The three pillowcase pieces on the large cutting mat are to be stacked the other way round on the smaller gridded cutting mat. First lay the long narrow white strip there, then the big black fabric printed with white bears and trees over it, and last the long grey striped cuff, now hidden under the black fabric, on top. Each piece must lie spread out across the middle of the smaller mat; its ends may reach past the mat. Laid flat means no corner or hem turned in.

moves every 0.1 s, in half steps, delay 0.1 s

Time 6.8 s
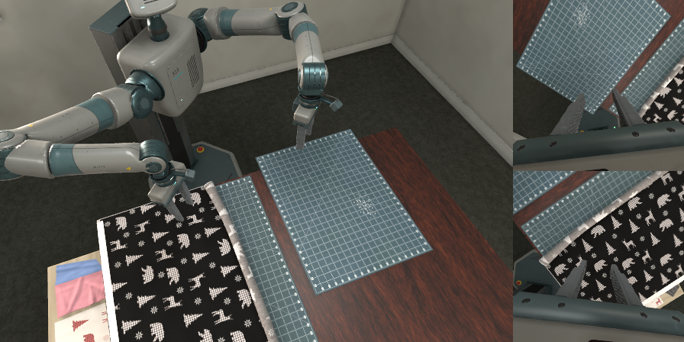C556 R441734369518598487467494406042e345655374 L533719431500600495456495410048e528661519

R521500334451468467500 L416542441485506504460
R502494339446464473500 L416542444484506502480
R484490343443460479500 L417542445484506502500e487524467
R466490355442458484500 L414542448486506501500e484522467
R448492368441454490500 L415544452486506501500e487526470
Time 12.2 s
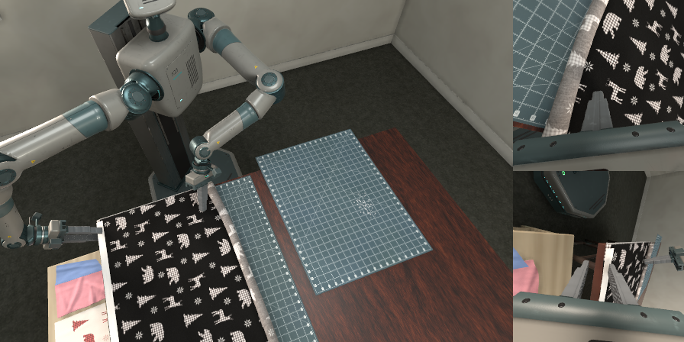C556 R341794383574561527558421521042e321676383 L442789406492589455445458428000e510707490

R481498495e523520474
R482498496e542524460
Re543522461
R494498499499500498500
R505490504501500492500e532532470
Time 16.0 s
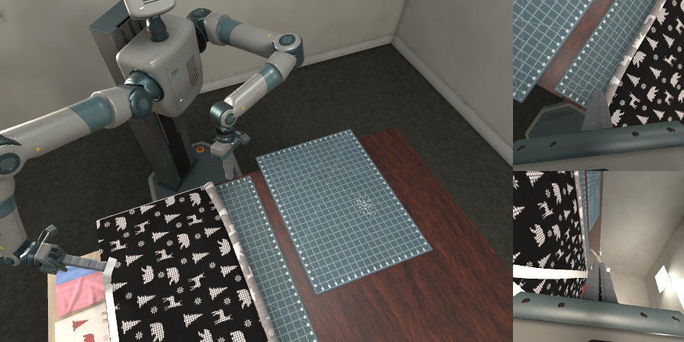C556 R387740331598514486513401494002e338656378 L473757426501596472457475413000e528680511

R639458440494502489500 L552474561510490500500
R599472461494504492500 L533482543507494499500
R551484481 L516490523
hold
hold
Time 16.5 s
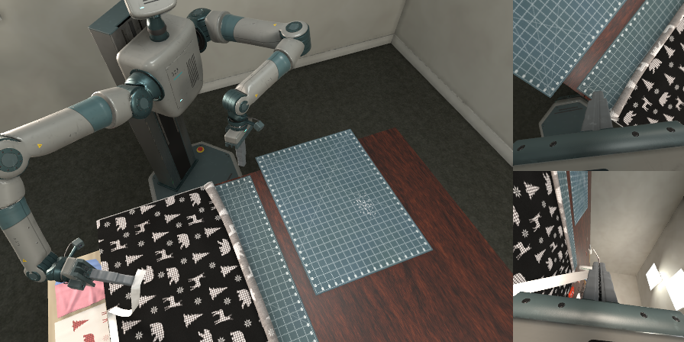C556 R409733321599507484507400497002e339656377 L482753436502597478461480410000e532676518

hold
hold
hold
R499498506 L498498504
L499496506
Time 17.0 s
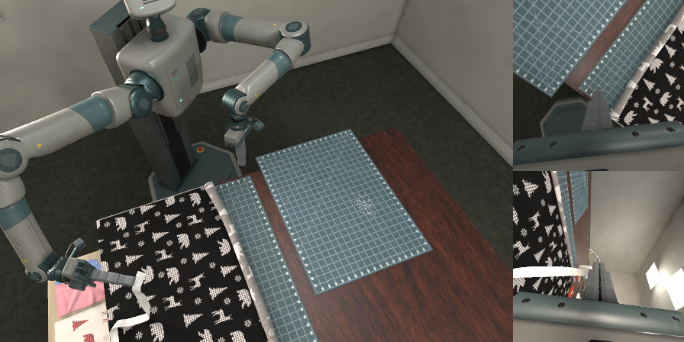C556 R409733321599507484507400497002e339656377 L482753436502598478461481410000e532676518

hold
hold
hold
hold
hold
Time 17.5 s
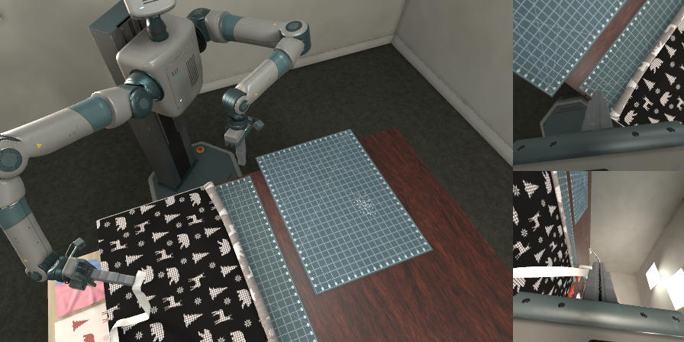C556 R409733321599507484507400497002e339656377 L482753436502598478461481410000e532676518

hold
hold
hold
hold
hold
hold
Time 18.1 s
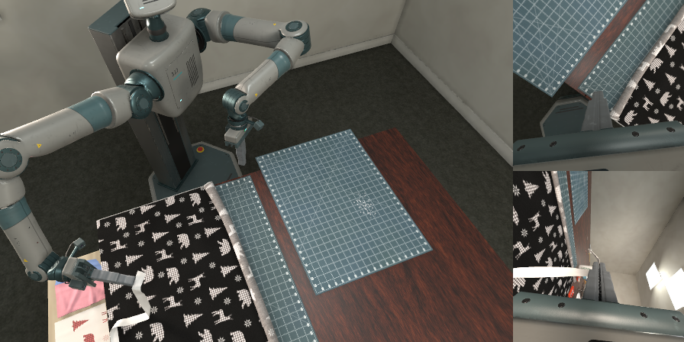C556 R409734321599507484507400497002e339656377 L482753436502598478461481410000e532676518

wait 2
R507474459503502488500 L527484548506494501500
R515448415506504475500 L555470594511488504500
R526426386506506465500 L575460626514484505500
R532418384506510465500 L576462634514484505500e542472617
R542412391503514468500 L568464630515486503500e534470613
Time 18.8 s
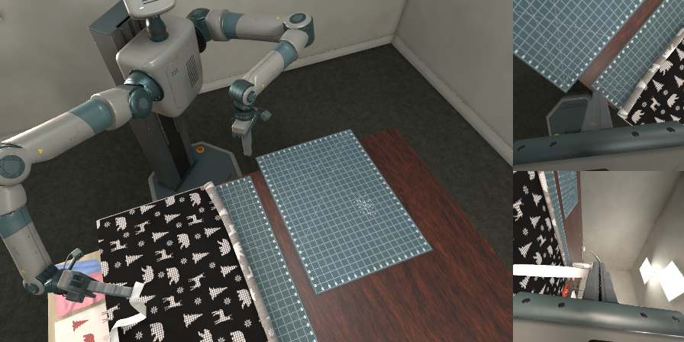C556 R413724305598492483491401494002e339665373 L493748453502599484469486406000e539673535

R550406398499516470500 L560468626515488503500e526472609
R564400407496518472500 L551472618512488503500
R575394414495520474500 L544476612511488501500
R588388424492522476500 L537478606508490501500
R597384432490524480500 L531482602508490501500
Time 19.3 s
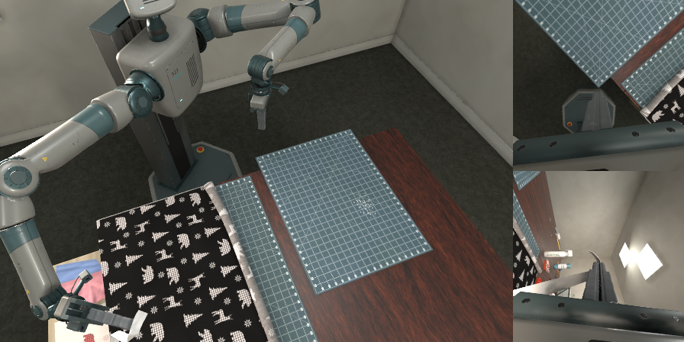C556 R426705286593474473472404497002e341674370 L503742476501600492477492403000e544668558

R605382439487524483500 L526484599508492501500
R607380442485524484500 L522486597508492501500
R608380447486524485500 L521486595507492502500
R608380449489524486500 L520486594506492501500
R607378458491524489500 L518486592506492501500
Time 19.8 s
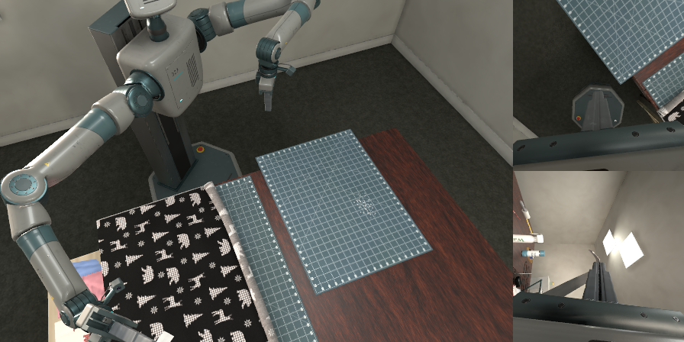C556 R449681272583459462461409512002e347687365 L509739497500600497483497402000e544667579

R604378467491524492500 L516488592506494501500e488494583
R592384479495522496500 L511490583503494500500
R585392489497518500500 L509492577503496500500
R583394499498516501500 L505494572503496500500
R586392509501516504500 L504494570503496500500
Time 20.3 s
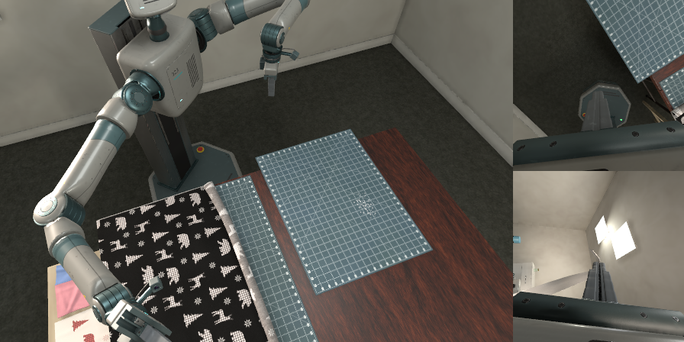C556 R470657266575454452460411522002e365705359 L512737515500600499487499401000e541667597

R591386516503516508500 L501496573
R595378525506516511500 L502496577
R600372531507516512500 L500496581500498500500
R602370537508514514500e642452491 L497496581
R605374540508514514500e648444499 L497496578500496500500
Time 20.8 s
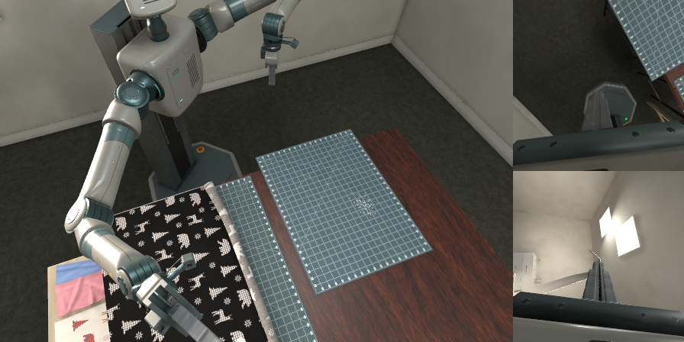C556 R491633269571461442469408523002e389700355 L512736531500600499489499401000e536670615

R607382546507512512500 L498496570
R610392554505510509500 L499496561
R614404566502506506500 L498498550
R619416575502502503500 L498498540
R622430585501498502500 L498498530
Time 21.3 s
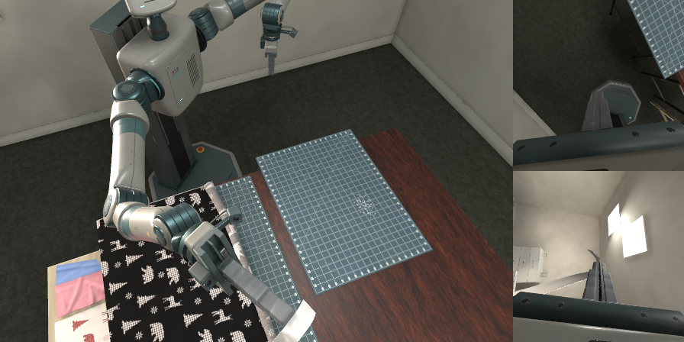C556 R515611279570469436477405520002e418687359 L512736544500600499491499400000e529673628

R624440591500496500500 L498498520
R626450600497494500500 L499498511
R628460606496492498500
R626468610496490498500
R624476614498488497500
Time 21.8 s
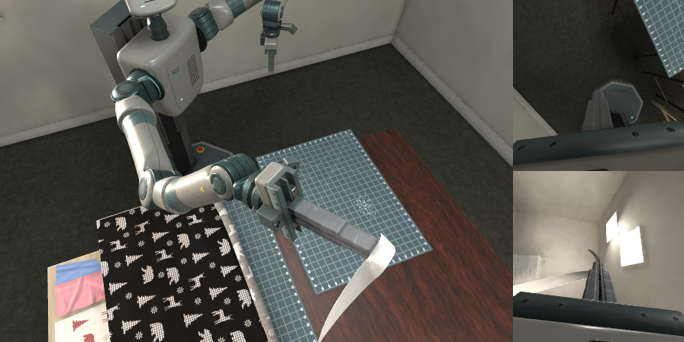C556 R543599299573469439476405520002e441679369 L512736547500600500491500400000e528674631

R618484619499486498500
R613494623499486498500
R610504625500486500500
R607514627501484502500
R605522631501484504500
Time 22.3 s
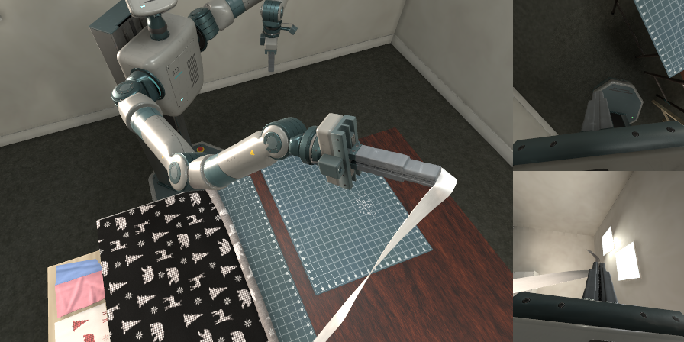C556 R571598328579468448473405518002e458677381 L512736547500600500491500400000e528674631

R600528635502482506500
R591534637503482508500
R580540638503482508500
R566550637503484508500
R551556638503484508500
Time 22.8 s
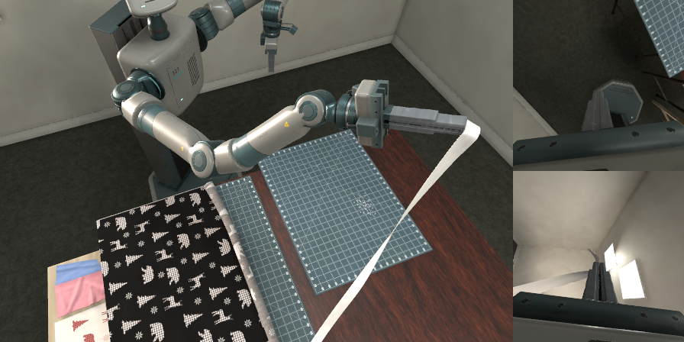C556 R590605354586472457476404513002e469681391 L512736547500600500491500400000e528674631

R533564637505484509500
R516572637503484510500
R497582636504486512500
R484588636504486512500
R474594636503486513500
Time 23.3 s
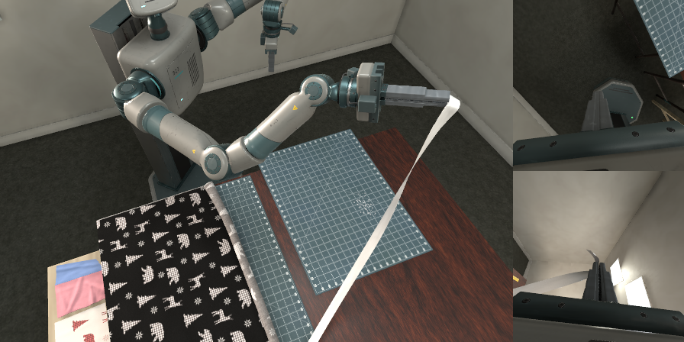C556 R595621384592480466481402508002e473694394 L512736547500600499491499400000e528674631

R469596636503486513500
R466598635503488513500
R464598637504488515500
R464600637504488515500
R464600637504486515500
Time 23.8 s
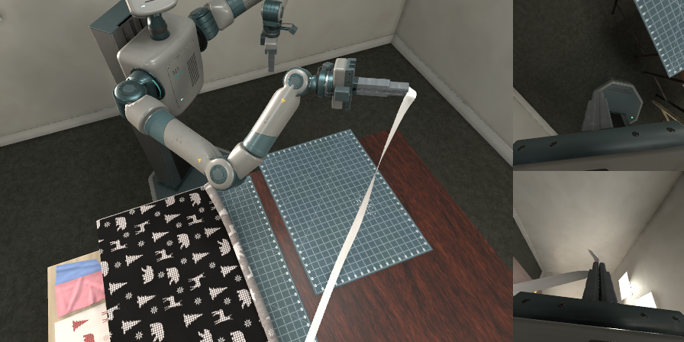C556 R589642414596490474490401504002e474709397 L512736547500600499491499400000e528674631

R466600635503486513500
R466598635503486513500
R466600635503488513500
R467600634504488515500
R473604628504488515500
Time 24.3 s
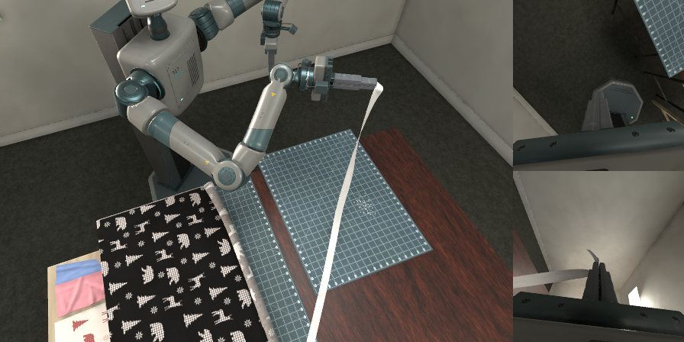C556 R582665444599500483500400502002e477722405 L512736547500600499491499400000e528674631

R479606620504488515500
R490612611504488515500
R501618603502490516500
R511622593501490517500
R521628582501490517500
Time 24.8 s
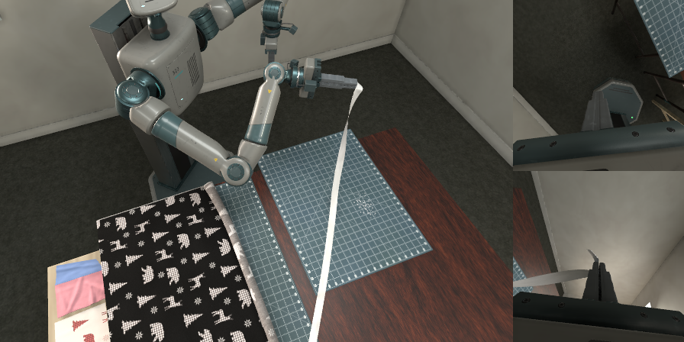C556 R579689469599511492511401500002e479734417 L512736547500600499491499400000e528674631

R531632572501490517500
R537638567502492519500
R542638564502492519500
R542640561499492518500
R542640561499492518500
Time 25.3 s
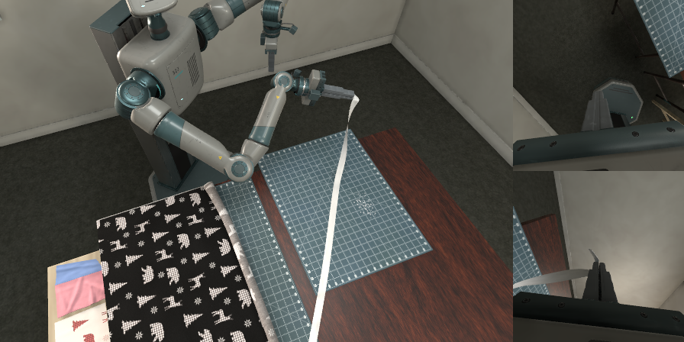C556 R588722486597526498526403501002e479745428 L512736547500600499491499400000e528673630

R542640561499492518500
R542640561502492519500
R544638560502492519500
R543634558501490517500
R541626559499490516500
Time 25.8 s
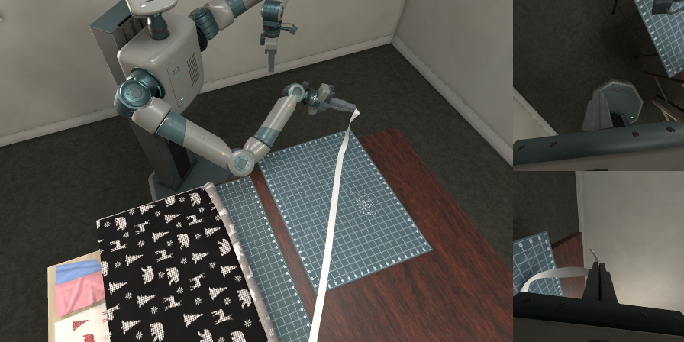C556 R597750498593537503537407502002e479752440 L512736547500600500491500400000e528673630

R539620556499490516500
R539608556500490513500
R538600552500490513500
R536590550500488510500
R534578547501488507500
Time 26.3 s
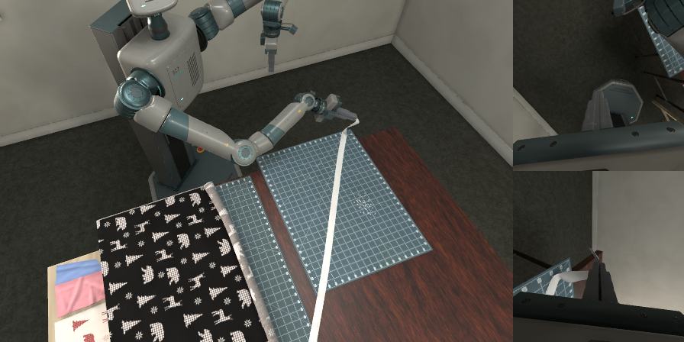C556 R607777512587548510547412506002e481752454 L512736547500600500491500400000e528673630

R530562542499488506500
R519536528
hold
R500500500
hold
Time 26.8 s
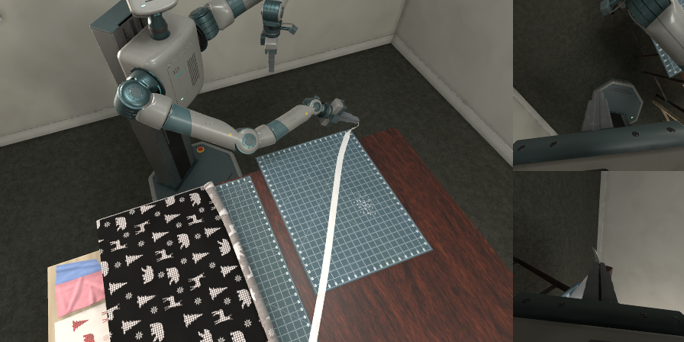C556 R612786518585550515549413509002e483749461 L512736547500600499491499400000e528673630

hold
hold
hold
R496496498 L496498498
L495498496
hold
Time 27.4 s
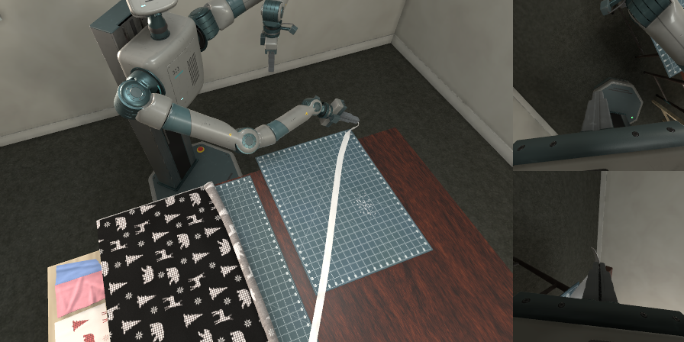C556 R612786518585550515549413509002e483750461 L512736547500600499491499400000e528673630

R496496498
hold
hold
hold
R499498498500500500534
hold
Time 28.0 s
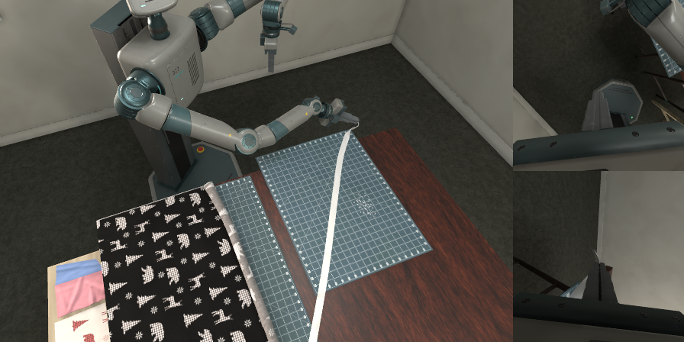C556 R612786517585550515549413509018e483750461 L512736547500600499491499400000e528673630

R497496500
hold
hold
hold
hold
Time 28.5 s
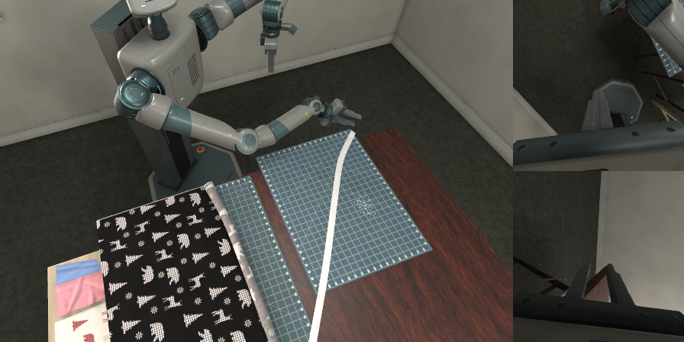C556 R612786517585550515549413509036e483750461 L512736547500600499491499400000e528673630

hold
hold
R475466494
R453436488e496506442
R434416473501500504500
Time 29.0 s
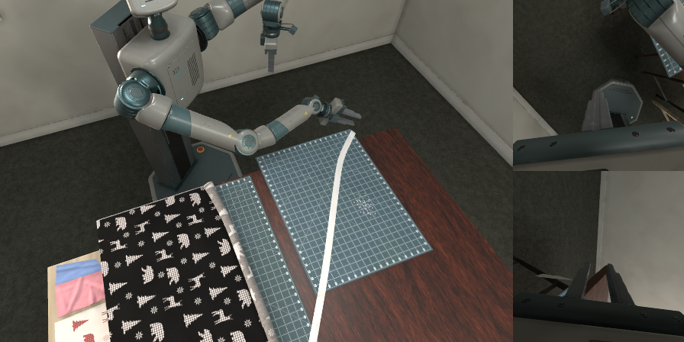C556 R607780516585550515549413509036e482750456 L512736547500600499491499400000e528673630

R427416458500500510500
R423428430499502518500
R419438406498502527500
R415448381497504535500
R411452369495504539500
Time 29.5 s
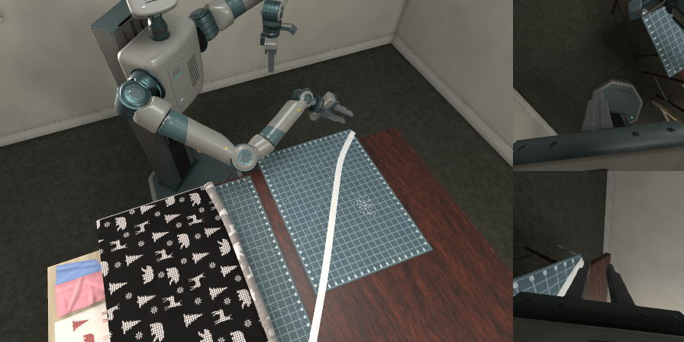C556 R592767501578561513561421509036e481747435 L512736547500600499491499400000e528674630

R409454363496504541500
R408454362498502542500
R406454360496502544500
R406452360496504544500
R406452360496504544500
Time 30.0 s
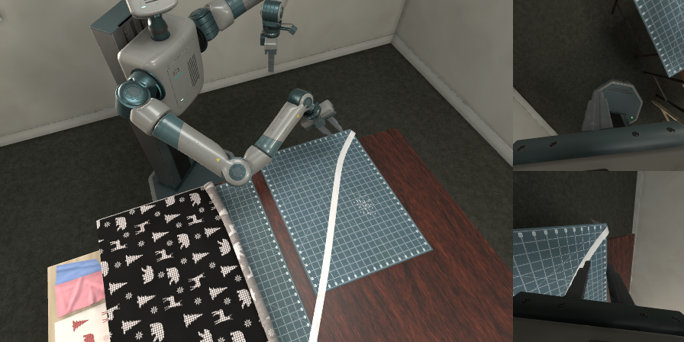C556 R573757472556582509582443509036e477735413 L512736547500600499491499400000e528674630

R405452361496506544500
R400456362498510540500e470438422
R396462366498518537500e458418406
R388474369502532532500e437406389
R379484374502546529500e423404388
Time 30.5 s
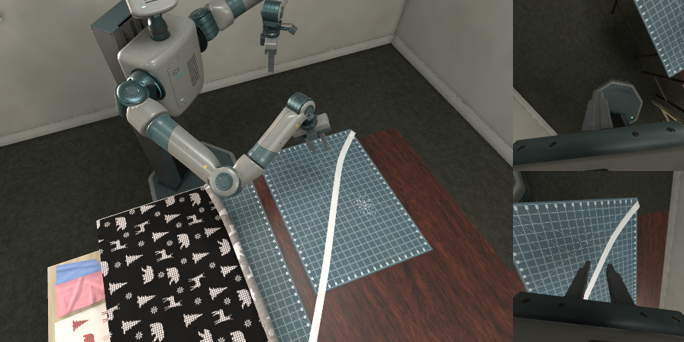C556 R550749440531595502595469497036e469720394 L512736547500600499491499400000e528674630

R372494377504558525500e409416393
R367500381504564522500e402432404
R366502383504566522500e396438411
R365502385504566522500e394452423
R365502385503566520500e389446429
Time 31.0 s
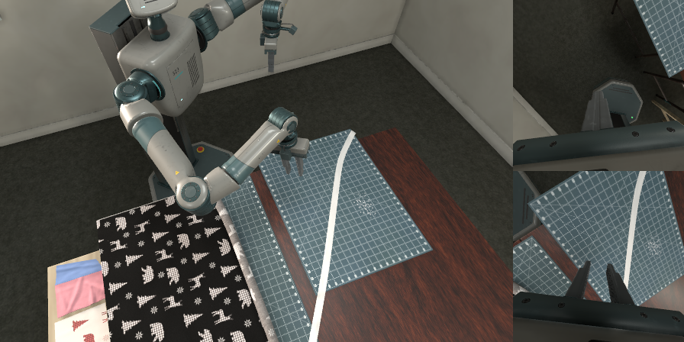C556 R522749414515599494586484452036e447705372 L512736547500600499491499400000e528674630

R363502386503566520500e389458439
R364502387503566520500e387468446
R366502389506566521500e386482452 Le502494496
R367504391505566519500e383476460
R369506394505562516500e380478466
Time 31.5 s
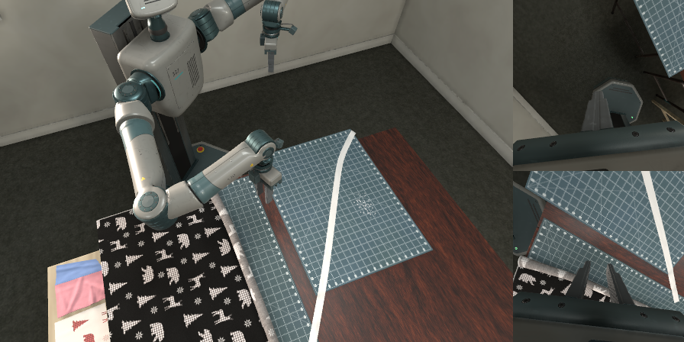C556 R497750392500600494559495419036e422698360 L512736547500600499491499400000e528673630

R379520406505552509500e378492473
R392536419507540502500
R405556437508524491500
R417572448511512481500
R426580456510504474500
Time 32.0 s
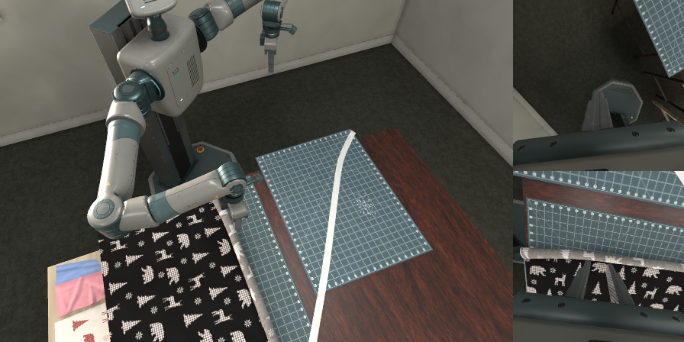C556 R474759375500600500535500406036e392699355 L512736547500600499491499400000e528673630

R432584462509502473500
R445588469507500477500
R460592478507500482500
R484590489
R506582501501500494500
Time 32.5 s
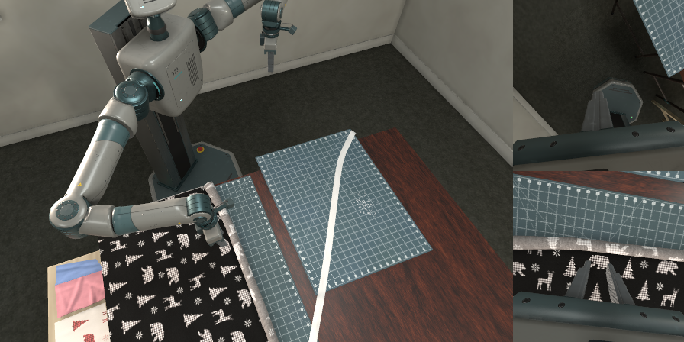C556 R464781369515599506534501406036e369702358 L512736547500600500491500400000e528673630

R530560512
R550538522
R566516527
R573506529
R579498530
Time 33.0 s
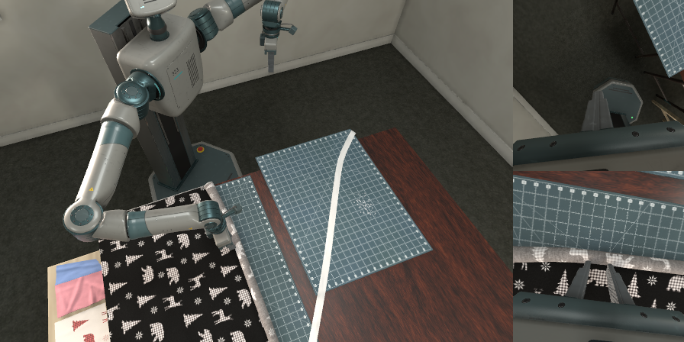C556 R476788373516599506534500406036e380708357 L512736547500600500491500400000e528673630

R579496530
R580496531
R579498530
R582498530
R579498530
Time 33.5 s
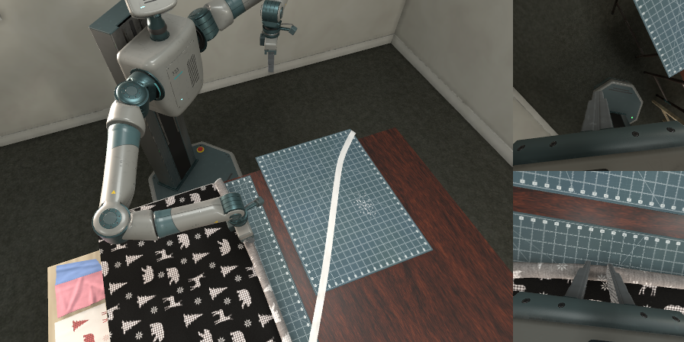C556 R492788379516599506534500406036e398712357 L512736547500600500491500400000e528673630

R579498530e585510512
R579496530e584504513
R579494530e585508518
R575488531e580504519
R566474530e570502519
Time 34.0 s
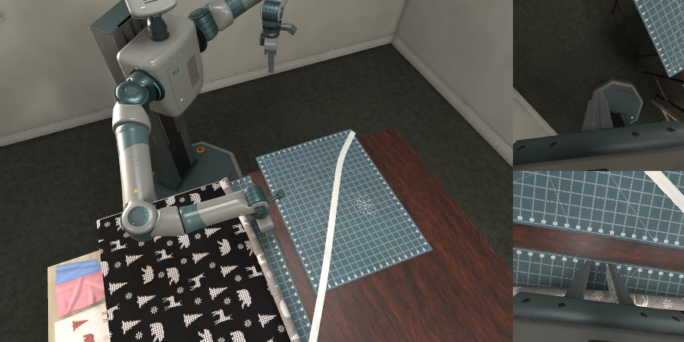C556 R511787386516599506534500406036e416714360 L512736547500600500491500400000e528673630

R556454530e563490517
R546430530e553476512
R535416529
R520432520
hold
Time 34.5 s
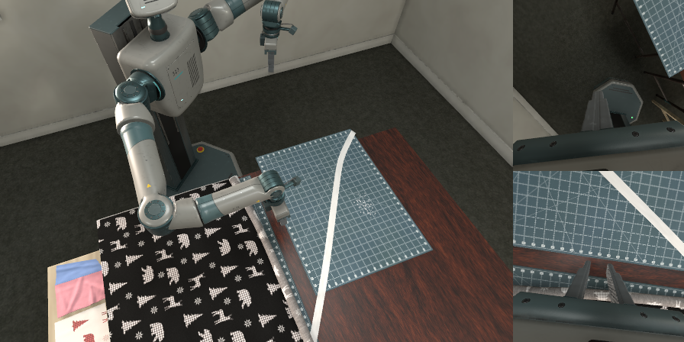C556 R519774391516599506534500406036e427709363 L512736547500600500491500400000e528673630

R500488503 L497498500
hold
hold
hold
hold
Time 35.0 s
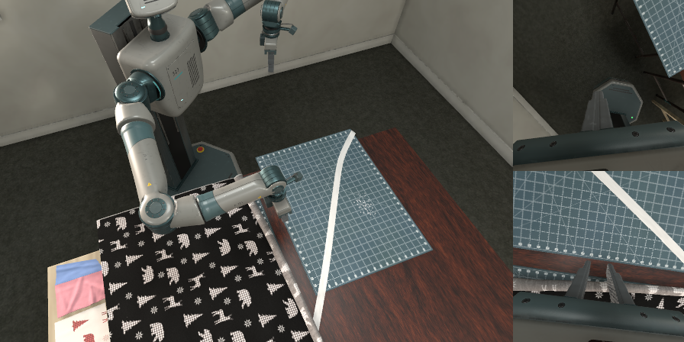C556 R519773391516599506534500406036e427709363 L512736547500600500491500400000e528673630

R498500501
hold
R498500501
hold
hold
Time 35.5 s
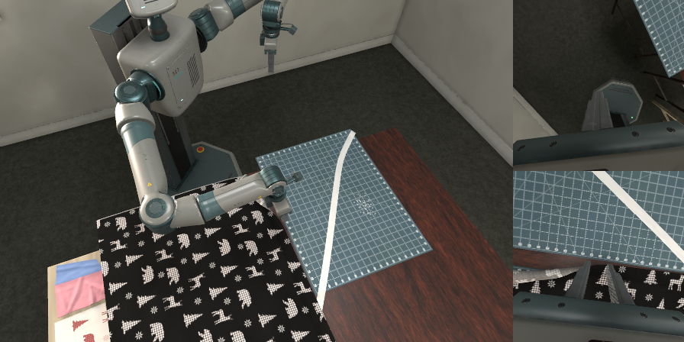C556 R519773392516599506534500406036e427709363 L512736547500600500491500400000e528673630

hold
hold
R498498501
hold
hold
R443492491503500498500 L487510460500494500534
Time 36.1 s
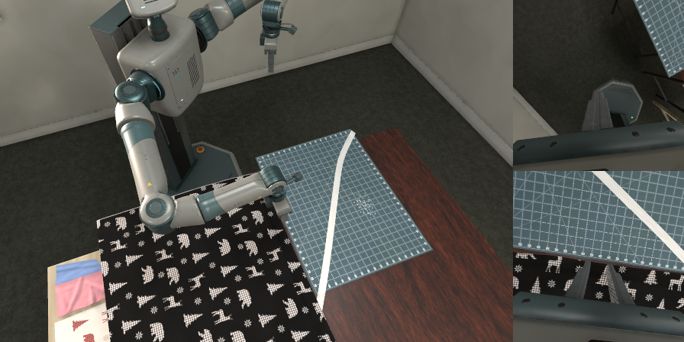C556 R519773392516599506534500406036e427709363 L512736547500600500491500400000e528673630

R388486480505500494500 L473522417500488500500
R344480469507500492500 L462532385502484499500
R333480468507500492500 L457534374502484499500e566478337
R331478472508498494500 L459534375500484500500e553482337
R332478473508498494500 L461536378498484501500
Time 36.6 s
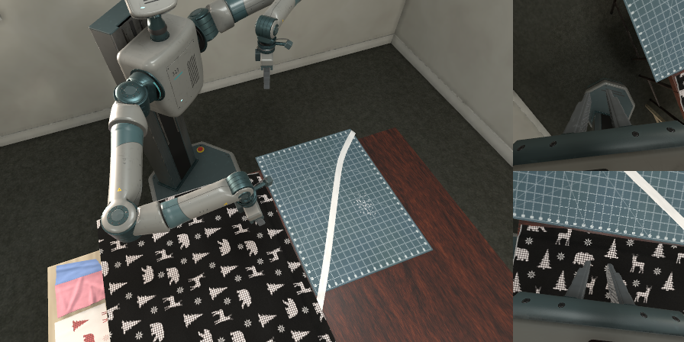C556 R487769385522597510534502406036e395706356 L504743522500600501503501400034e540669601

R334478475508500494500 L462536380497484500500
R332478473508500494500 L462536380497484500500
R332478473506500495500 L462536380497484500500
R332476473506498495500 L462534380497484500500
R334478475508498494500 L462534380497484500500
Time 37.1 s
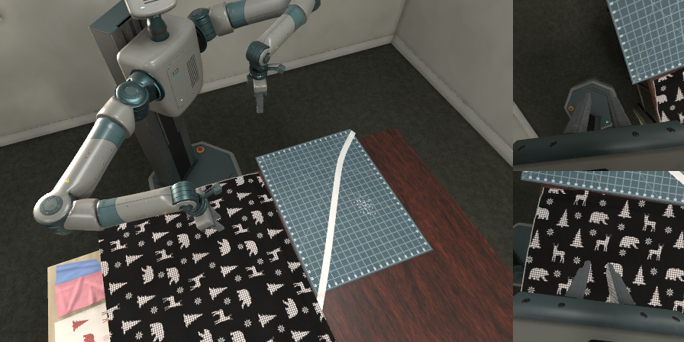C556 R455766380526595514535504406036e353696362 L497750498500600501513501401034e545670567

R336478475507500492500e333444589 L462534380497484500500
R340484480505500494500e342448600 L463536384497484500500
R346488491504500495500e363456604 L465536390497486500500
R350500503502500496500e377464608 L467538399497488500500
R357508512502500496500 L466538407497490500500
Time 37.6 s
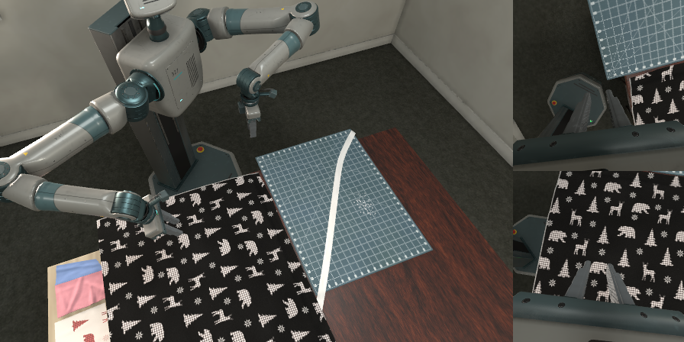C556 R417763376531593517535506407036e318684384 L489759471500600501525501403034e541675538

R364516524 L468538416497492500500
R369524533499500498500 L468538423497492500500e469528418
R374528540e423482613 L469538431e468528423
R375530541497500500500e428490616 L467538432500494500500e465526426
R376530543499500498500e437496617 L467540432
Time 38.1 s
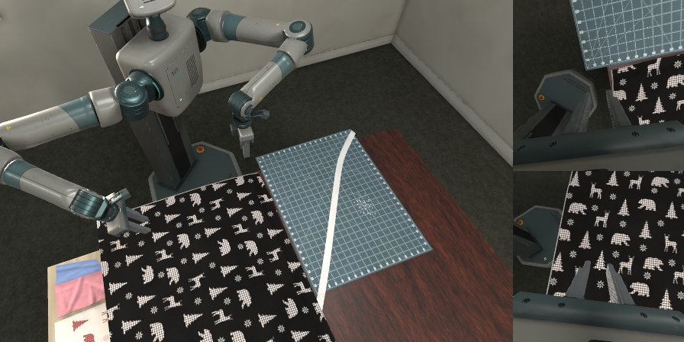C556 R392768382533593517535504406036e298680409 L482767456500600501529501404034e534681520

R376530543499500498500e444496620 L469538431497496500500
R375532544497502500500e450500625 L469540431497496500500
R378530542497502500500 L468538433497494500500
R395526538e474492594 L473532442
R416520529e498438547 L477524454
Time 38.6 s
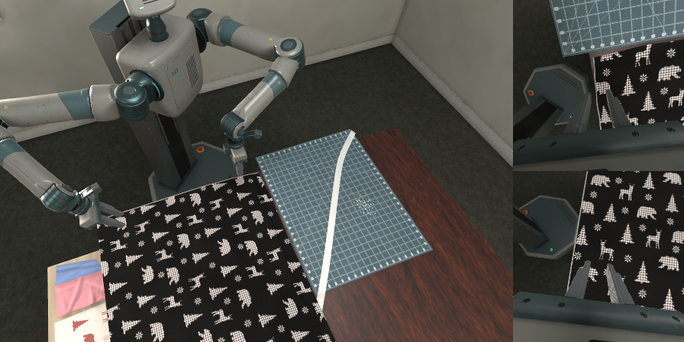C556 R366775390535593515534502406036e288679436 L476776441500600501533501406034e526688506

R431518526500500500500e522394506 L481520462499498498500
R439514519498500501500e533384487 L484518467
R458508515e526422488 L491512479
Re514464492 L494504492498498501500
R492498503
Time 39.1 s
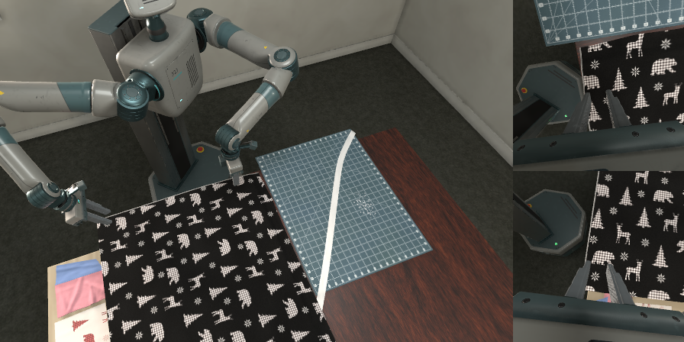C556 R354778394535593514534501406036e292662437 L473779434500600501534501406034e522691501

hold
hold
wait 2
L501498504
R501498504
hold
